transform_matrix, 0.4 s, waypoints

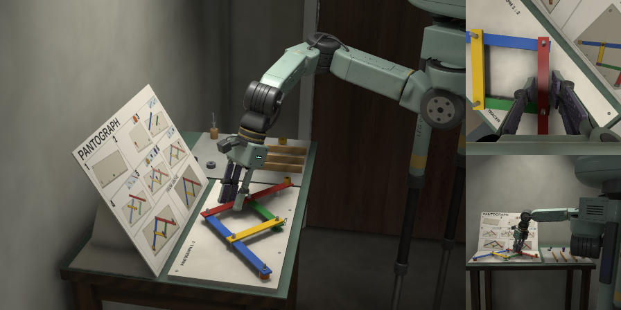R 764 -183 40, 34 0 -94, -2 -100 -1, 30. Base. Camera 1481 759 706, -55 -72 -42, -79 61 0
matrix: 0.939 -0.021 0.345 0.764 -0.022 -1.000 0.000 -0.183 0.344 -0.008 -0.939 0.040; gripper: 0.030
base: 0.000 0.000 0.000

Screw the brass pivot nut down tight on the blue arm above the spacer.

matrix: 0.939 -0.021 0.344 0.763 -0.022 -1.000 0.000 -0.183 0.344 -0.008 -0.939 0.040
